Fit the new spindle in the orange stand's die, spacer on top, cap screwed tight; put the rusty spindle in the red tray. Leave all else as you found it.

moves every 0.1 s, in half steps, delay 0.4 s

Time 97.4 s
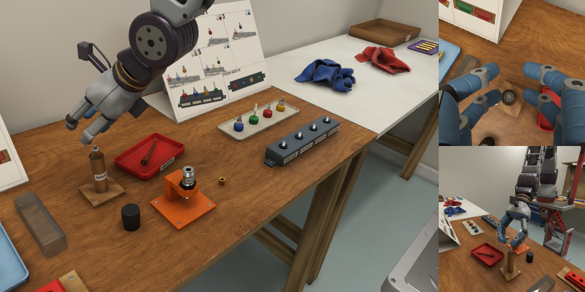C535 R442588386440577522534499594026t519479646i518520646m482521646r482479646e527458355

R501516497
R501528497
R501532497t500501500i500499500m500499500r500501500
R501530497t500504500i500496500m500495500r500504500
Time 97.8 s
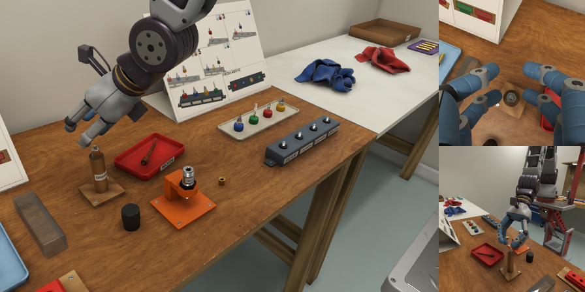C535 R442588386440577522535500594026t519479646i518520646m482521646r482479646e526459355

R501518497
Rt500504500i500496500m500495500r500504500
Rt500504500i500496500m500495500r500504500
R500500500t500504500i500496500m500495500r500504500
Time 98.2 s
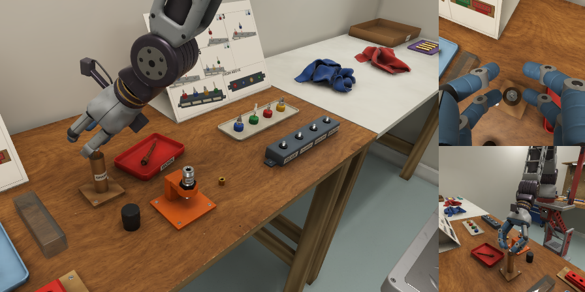C535 R442594385440577522535500594025t519479646i518520646m482521646r482480646e523462356

Rt500504500i500496500m500495500r500504500
Rt500504500i500496500m500499500r500501500
Rt500504500i500496500m500501500r500499500
Rt500504500i500496500
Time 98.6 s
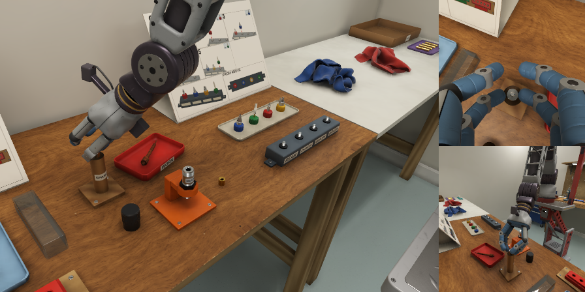C535 R443596385440577522535500594015t519484646i518515646m482515647r482484646e522463356

Rt500504500i500496500
Rt500504500i500496500
Rt500504500i500496500
Rt499500500i500499500m500498499r500501500
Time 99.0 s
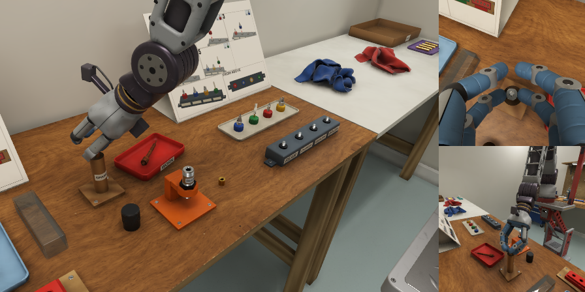C535 R442596385440577522535500594006t519489646i518511646m482514647r482485647e522463356

Rt500504498i500494497m500492497r500507498
Rt500502500i500498500m500498500r500502500
Rt500501499i500498499m500498499r500502499
Rt500503498i500495498m500496498r500505498
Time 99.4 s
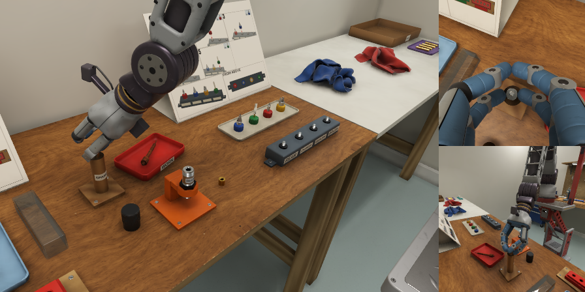C535 R442596385440577522535500594000t519493647i518507647m482515647r482484647e522464356

Rt500503498m500495498r500505498
Rt500504499
hold
hold
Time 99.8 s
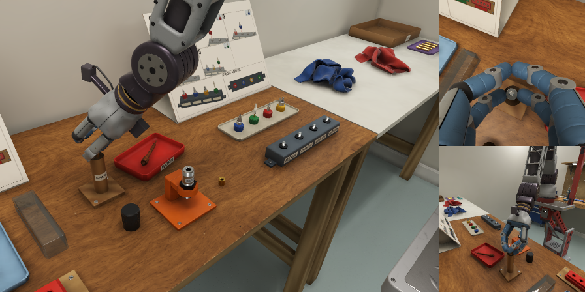C535 R442596385440577522535500594000t518493646i518507647m482513646r482485646e522464356

Rm500495499
hold
hold
R500494500i500495498
R500486500m500495498
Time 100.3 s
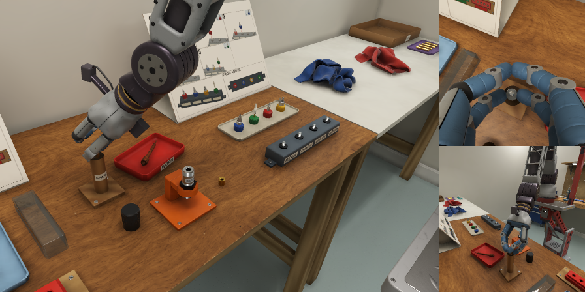C535 R442596385440577522535500594000t518494646i518506646m482513646r482485646e522464356

R500468500t500503498
R500452500
R500436500
R502430499t500502499
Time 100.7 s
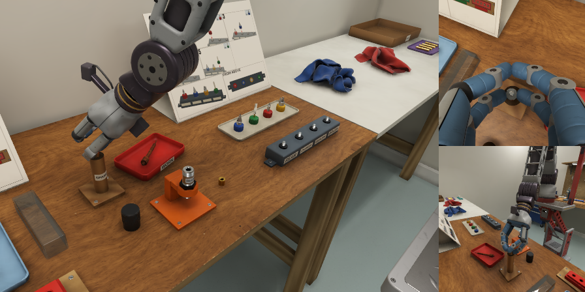C535 R442595385440577522535500594000t518494646i518507646m482513647r482485646e522463356

R503424501i500496498
R504426500
R522440496
R544456490
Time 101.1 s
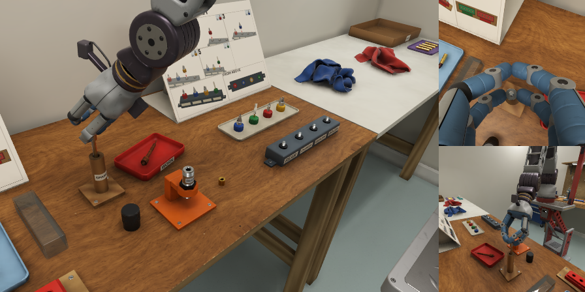C535 R442584385440577522535500594000t518494646i518506646m482512646r482485646e527457354

R573478486500502500500
R594494480500504500500
R604504477
R604506477500504500500
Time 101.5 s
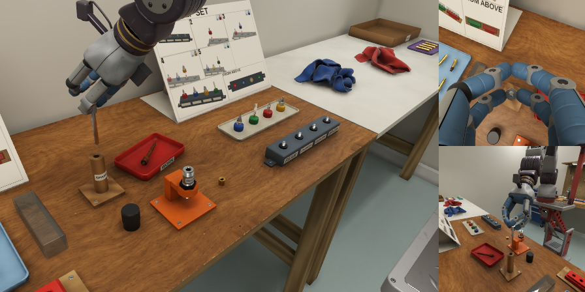C535 R446570385440577522534500594000t518494646i518506646m482512646r482485646e536447351

R599508480
R589508482500504500500
R571510486
R554510488499502498500
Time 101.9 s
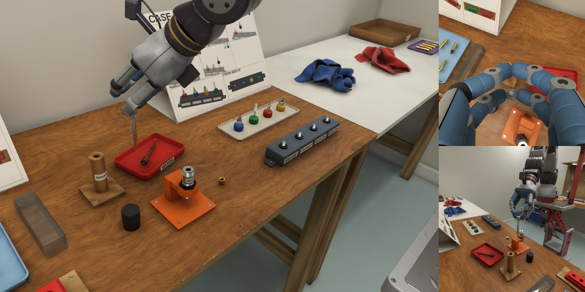C535 R466569381440576524536500593000t518494646i518506646m482512646r482485646e547439349

R536510492499502498500
R522506496
R510504498t500502499
hold
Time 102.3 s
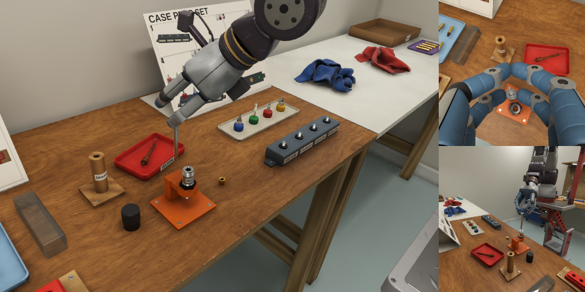C535 R483570377440576525539500592000t518494646i518506646m482512646r482485646e554435348

R500500500
hold
R500500500
hold
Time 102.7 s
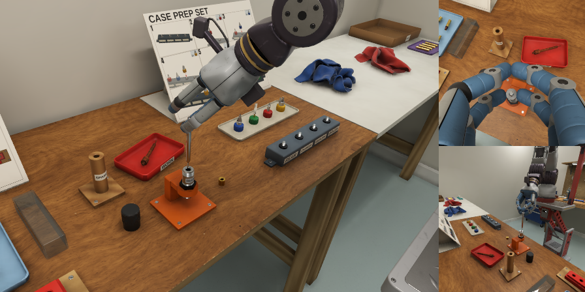C535 R487571376441576525539500592000t518493646i518506646m482512646r482485646e555434348

hold
R501502502
R499508503
R499516503
R501522502500502500500
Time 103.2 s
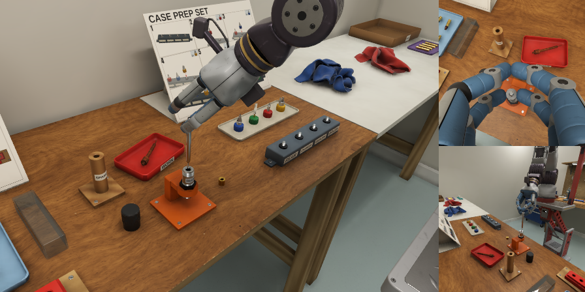C535 R487571376441577525539500592000t518493646i518506646m482512646r482485646e555434348

R503528501
R500532500i500497499
R499540498
R499548498
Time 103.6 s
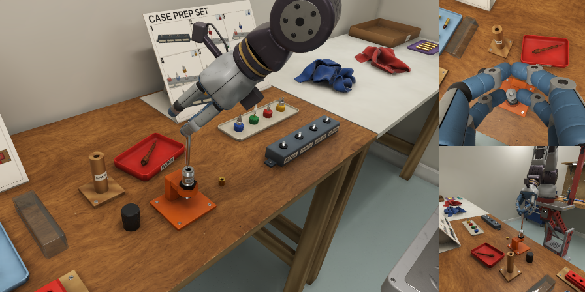C535 R487574377441577525539500592000t518493646i518506646m482512646r482485646e553435349

R500552500
R500552500
R500544500
R500534500
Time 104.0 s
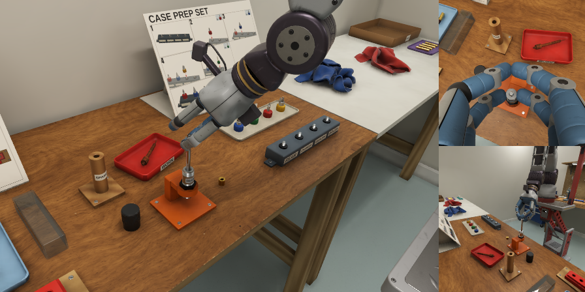C535 R487581377441577526540500592000t518493646i518507646m482512646r482485646e546440351

R502522499
R500512500
R500506500
Rr500505499
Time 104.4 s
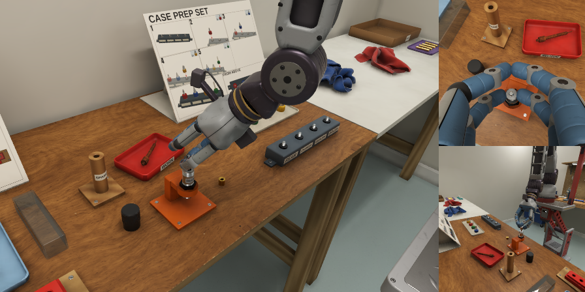C535 R487591377441577526540500592000t518493646i518507646m482512646r482485646e537448355

hold
hold
Rt500502499
Rt500497499i500502499m500499499r500502499
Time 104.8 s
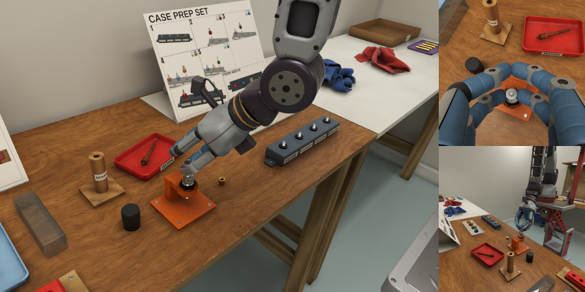C535 R488594377441577526540500592000t518493646i518507646m482512646r482486646e534451357

Rt500489500i500510500m500505500r500497500
Rt500485501i500515501m500508501r500494501
Rt500488501m500508500r500493500
Rr500495500
Rm500502500
hold
Rt500501500
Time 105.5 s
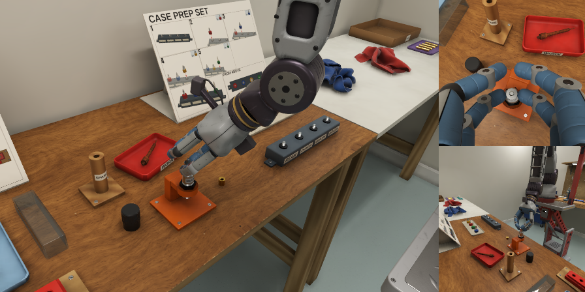C535 R487594377441577526540500592013t518484646i518514646m482516646r482484646e534451357

hold
hold
Ri500499500
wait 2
R500490500
R502480499
R507466506
R514456516500504500500
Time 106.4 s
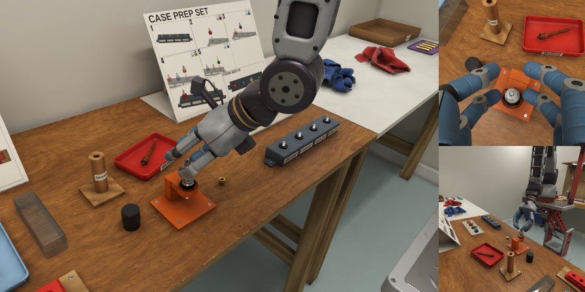C535 R487594377441577526540500592026t518479646i518521647m482521647r482479646e534451357

R530458535500510500500
R543472555499516498500
R556492567499520498500
R556508567499522498500
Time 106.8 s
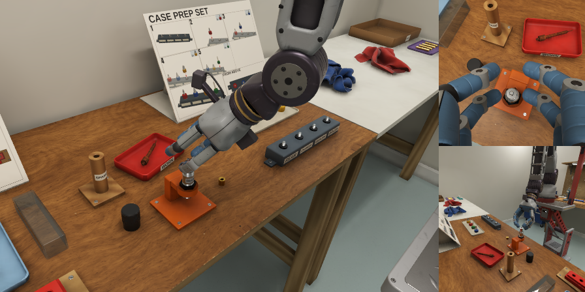C535 R488590377441577526540500592026t518479646i518521647m482521647r482479646e538448356

R545540554499518498500
R531568538499512498500
R518592525499508498500
R511598515499506498500
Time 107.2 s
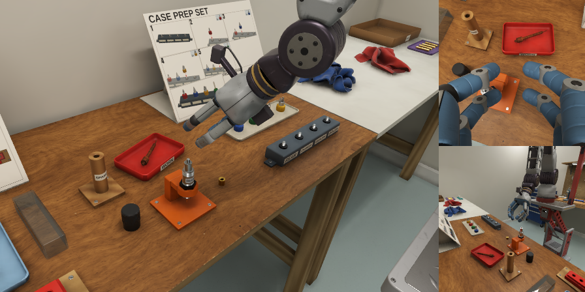C535 R497584387444577531549500587026t518479646i518521647m482521647r482479646e547442359

R509590509
R505574506
R504550503
R501528502
